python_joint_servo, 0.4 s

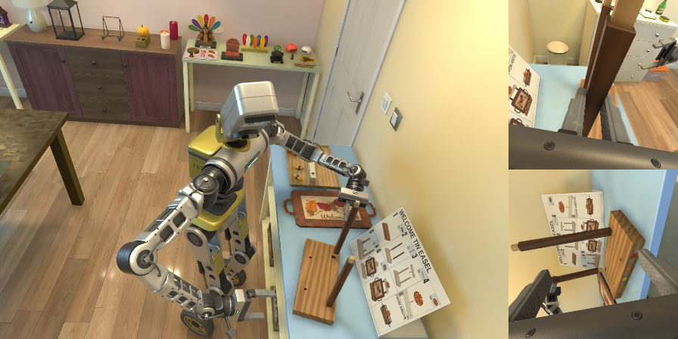R joints 82 94 -136 112 47 36 -85, 367 -318 159, 75 62 -23, -10 -24 -97, 110. L joints 40 40 -32 95 -76 62 -52, 506 95 275, 22 -90 -37, -97 -23 0, 19. Torso joints 469. Base. Camera 498 -866 1233, -30 69 -66, 88 47 10
right.servo_j([1.438, 1.644, -2.369, 1.950, 0.824, 0.628, -1.490])
right.gripper.move(0.110)
left.servo_j([0.690, 0.694, -0.565, 1.656, -1.329, 1.075, -0.908])
left.gripper.move(0.019)
torso.move(0.469)
base.move(0.000, 0.000, 0.000)

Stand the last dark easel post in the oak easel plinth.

left.servo_j([0.676, 0.695, -0.565, 1.654, -1.329, 1.070, -0.923])
left.gripper.move(0.000)
